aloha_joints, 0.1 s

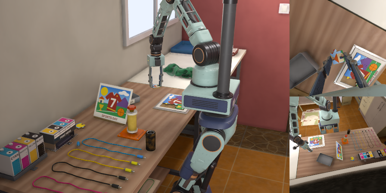R joints 34 40 -5 106 7 33 7, 410 -298 88, 1 0 -100, -77 -64 0, 47. Torso joints 411. Base. Camera -315 1530 795, 37 -85 -37, -92 -40 -1
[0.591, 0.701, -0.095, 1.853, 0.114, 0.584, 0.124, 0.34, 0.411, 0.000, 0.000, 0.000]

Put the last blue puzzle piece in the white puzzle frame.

[0.530, 0.600, -0.152, 2.062, 0.176, 0.492, 0.287, 0.31, 0.411, 0.000, 0.000, 0.000]
